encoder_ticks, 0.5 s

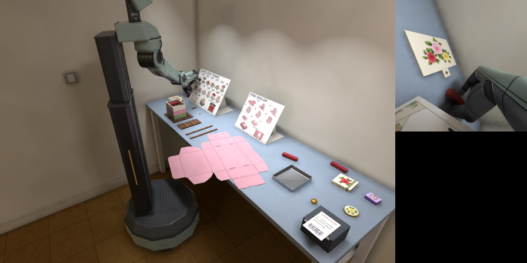R joints -63 51 32 35 -55 -93, 360 740 26, 29 28 -92, -70 71 0, 17, tips 20 31 149, 20 82 151, 8 53 90, -14 49 79. Torso joints 628. Base. Camera 149 -1343 824, 11 86 -50, 99 -15 -5
1337,2633,2416,2446,1419,990,17,20,31,149,20,82,151,8,53,90,-14,49,79,628,0,0,2048

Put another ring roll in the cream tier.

1337,2636,2405,2450,1426,984,9,20,36,149,21,75,151,8,52,89,-14,49,79,628,0,0,2048
